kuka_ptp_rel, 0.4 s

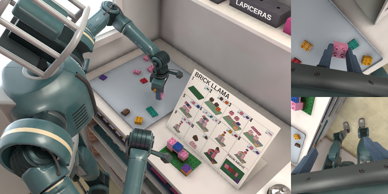R joints 50 38 -59 132 -106 98 -95, 298 -77 214, -7 26 -96, -5 -96 -26, 110. L joints 71 75 -99 109 -105 66 19, 372 374 95, 1 1 -100, -32 -95 -1, 30. Torso joints 491. Base. Camera 347 -661 1120, -3 70 -71, 100 3 -1

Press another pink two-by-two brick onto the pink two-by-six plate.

R: PTP_REL {A1 -0.04, A2 0.00, A3 -0.05, A4 0.02, A5 -0.08, A6 -0.03, A7 0.01}
L: PTP_REL {A1 1.29, A2 -11.32, A3 -0.32, A4 6.31, A5 -3.96, A6 5.16, A7 9.80}
L: GRIP(0.4)
